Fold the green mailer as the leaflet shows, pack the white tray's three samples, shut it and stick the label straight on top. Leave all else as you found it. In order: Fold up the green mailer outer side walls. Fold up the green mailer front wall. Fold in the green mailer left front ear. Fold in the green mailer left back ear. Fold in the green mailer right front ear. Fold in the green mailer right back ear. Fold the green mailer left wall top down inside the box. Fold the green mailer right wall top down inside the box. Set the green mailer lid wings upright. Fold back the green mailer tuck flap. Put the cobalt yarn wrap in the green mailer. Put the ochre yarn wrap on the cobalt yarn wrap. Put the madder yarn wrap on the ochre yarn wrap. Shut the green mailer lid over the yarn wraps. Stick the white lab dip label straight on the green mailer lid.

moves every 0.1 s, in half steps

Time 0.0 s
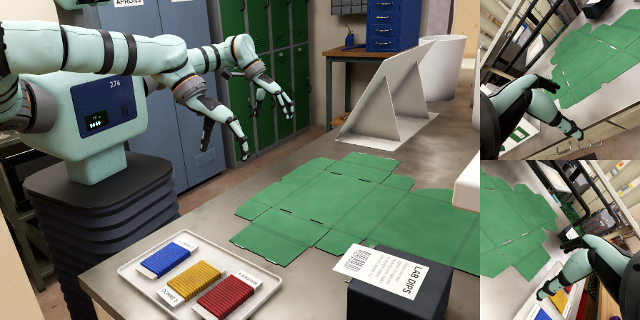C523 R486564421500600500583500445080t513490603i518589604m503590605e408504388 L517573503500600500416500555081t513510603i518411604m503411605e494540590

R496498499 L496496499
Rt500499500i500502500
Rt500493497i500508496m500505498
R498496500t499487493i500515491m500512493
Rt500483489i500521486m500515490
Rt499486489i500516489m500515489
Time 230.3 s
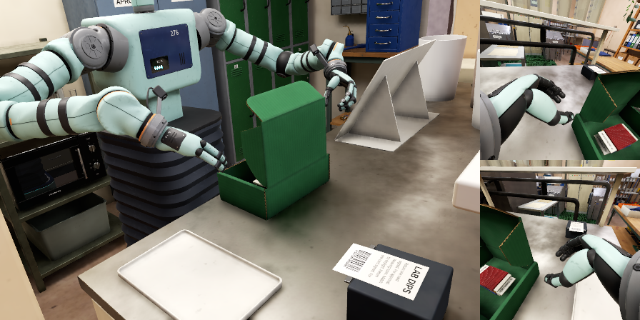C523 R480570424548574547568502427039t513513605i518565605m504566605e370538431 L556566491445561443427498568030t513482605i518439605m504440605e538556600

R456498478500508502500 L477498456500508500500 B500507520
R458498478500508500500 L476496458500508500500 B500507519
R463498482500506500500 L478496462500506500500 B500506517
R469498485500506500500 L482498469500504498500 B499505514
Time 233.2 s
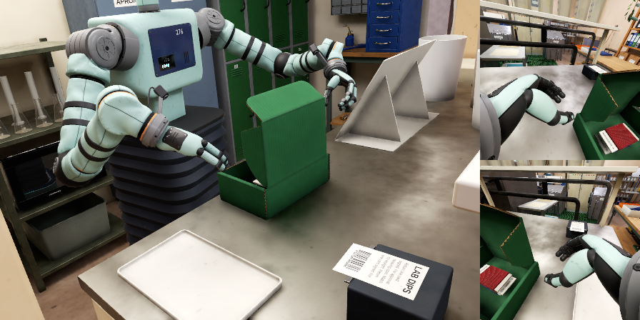C523 R481570424548574547568502427039t513513605i518565605m504566605e395580456 L556566492446562443427498568030t513482605i518439605m504440605e535558599

Le455558453
Le452552447
Le451546442
Le455536445
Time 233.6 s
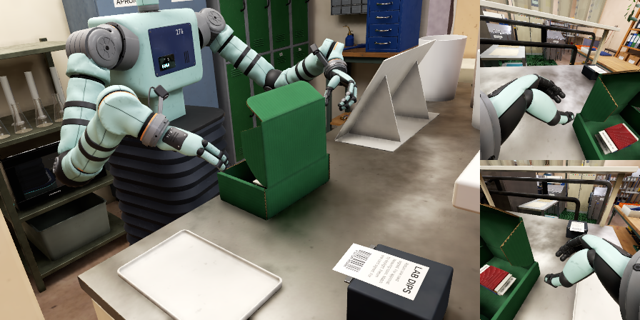C523 R481570424548574547568502427039t513513605i518565605m504566605e395580456 L557566492446562443427498568030t513482605i518439605m504440605e525570588

hold
hold
hold
hold
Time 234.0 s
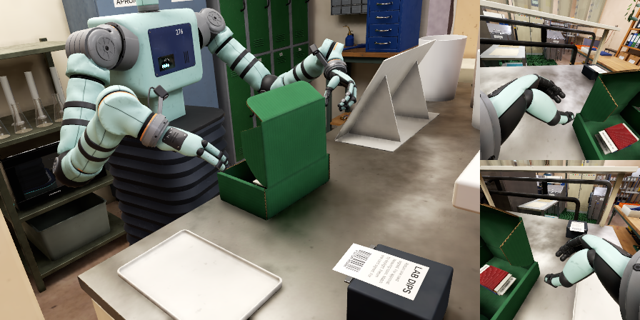C523 R481570424548574547568502427039t513513605i518565605m504566605e395580456 L557566492446562443426498568030t513482605i518439605m504440605e522572585

R534498512506500491500 L486506470498504498500t500502500i500498500m500497500
R569500519510500484500t500501500 L475514439497508497500
R582502520512500482500i500499500m500499500e572522526 L473516428497510497500t500504500i500496500m500495500e498488454
R581502522512502482500 L472516430498510498500t500502500i499498500m500498500e507480467
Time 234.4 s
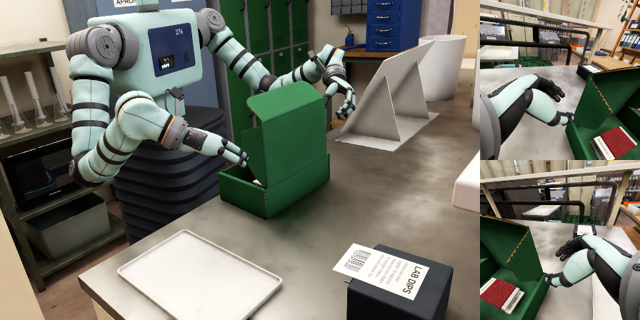C523 R493570427554566552569500427039t513514605i518565605m504565605e405583459 L552569481444562445430500572035t513484605i518437605m504437605e521571577

R561500532506502489500 L470508450e504488480
R537496539 L467498472498500500500i500501500m500501500e501496494
R517494533t500505500i500497500m500499500 L470494487
R509494523t500502500i500498500m500498500 L479496493t500498500i500502500m500502500
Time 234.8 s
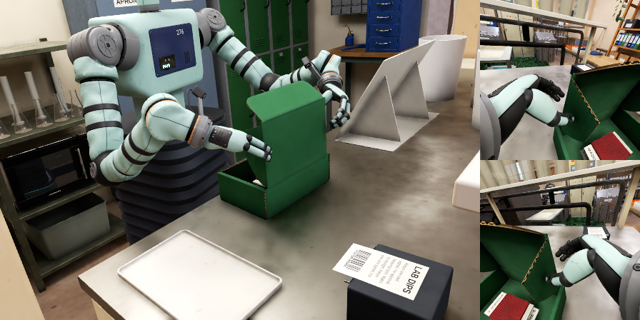C523 R503570433558562553568499427037t512515605i518564605m504565605e412585463 L546570473443562446432501573036t512485605i518436605m504436605e522569575

R509498516t501506500i500496500 L486498491t501495500i500502500
R512500511t501512498i500492499m500495499 L488498489t501489498i500505499m500503499e505494497
R514498511t502520495i499487497m500493498 L490498490t502481495i500511498m500506498e506494499
R512498511m500492498 L490498492t502482495i500511498m500507498
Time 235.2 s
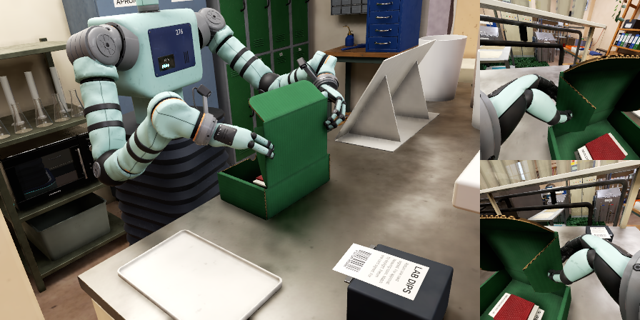C523 R506570435558562553568499427020t513525603i518557605m504560604e414585464 L543571470443562446432501573023t513476603i518441604m504440604e522569574

R510496510t502513496i500490498m500494499 L490496492i499509498
R510496510t501506498 L490496492i499508498e505492495
R510496510t501508497i500492498m500497500 L492496492t501494498i500507498e507490497
R510496510t501511496i500490497m500497500 L492496492t501492498i500509498m500505500
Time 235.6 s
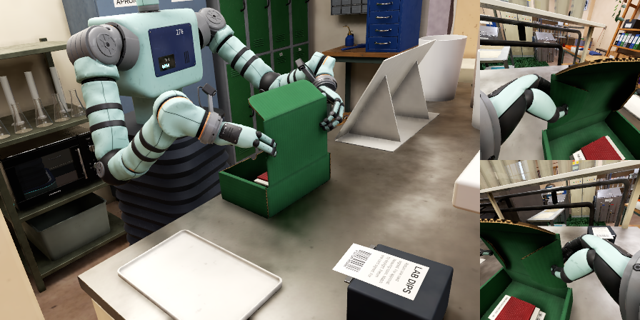C523 R508570437558562553568499427007t513532601i518551604m504554603e416585465 L542571468443562446432501573007t513466600i517449603m504445603e522568573

R510498508t502513495i500490496m500496499 L493496492t501491498i500509498
R509498506t503514494i500489496 L493496492t502490497i500509497m500505499e507492495
R509496506t503513494i499490496m500497499 L494496490t503488496i500511496m500505499e507490495
R510496508t504517492i499486494m500494498 L493498492t504487494i500513495m500506498
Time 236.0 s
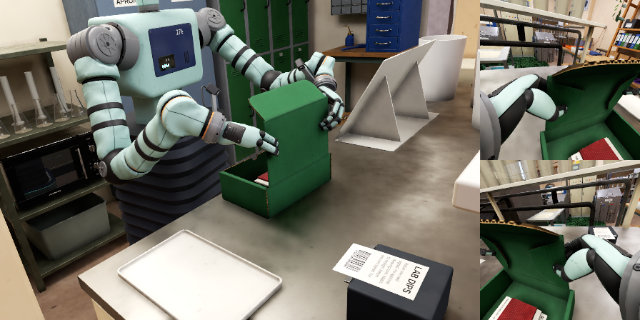C523 R510571437558562553568499426001t512536600i518549603m504551603e417585465 L541570466443562446431501573003t512465601i517450603m504449603e523566573

Ri499485494m500493498 L492498492t504485494
R508496510i500484494 Lt504484493i499514495m500506498
Rt505518492m500493498 L489496494t505483492
R508496510 L490496492t505482492i499515494m500506498
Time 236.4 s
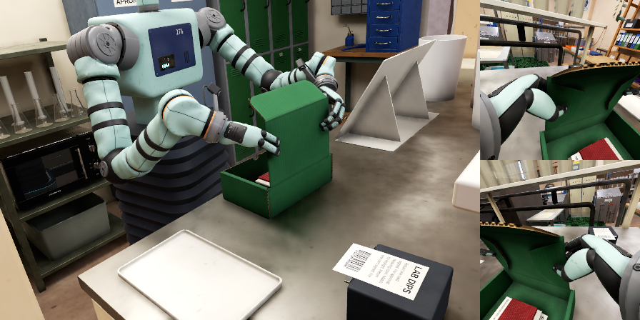C523 R510570437558562552567499426000t511536601i521547603m503549603e418585465 L542570466443562446431501573002t511465601i517451604m503450603e524566572

R510496510 Lt506480490
Rt505521490i494488495 L488498491t506479489
hold
hold
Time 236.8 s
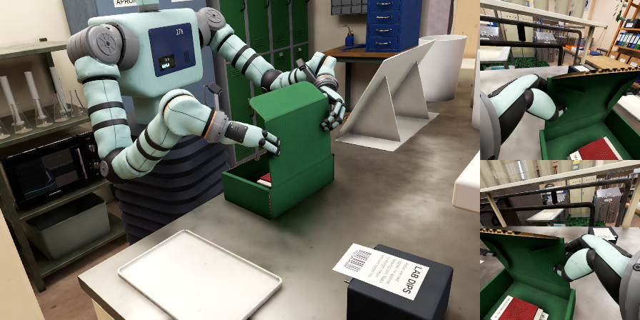C523 R511570436558562552567499426000t509536601i517548604m503549603e418585465 L542570465443562446431501573002t510465601i517451604m503450604e524566572

Ri499485493
L487498493
R504502511498498498500 L487498495498502500500
R493504515490498490500 L484500507488502489500
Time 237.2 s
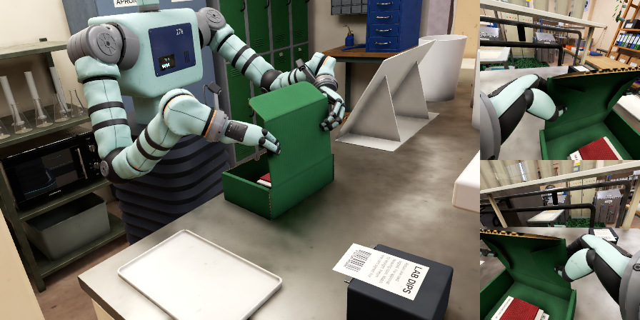C523 R511570437559562552568497426000t507536601i514548604m503549604e418585465 L542570466444562445431503573002t510465601i517451604m503450604e523566572

R482504518480500481500 L482504518480500479500
R478506524474502478500 L478506524475500476500
R478510526475500476500e460524551 L476508523473500476500
R480512524475498476500e447516537 L477510522475500476500
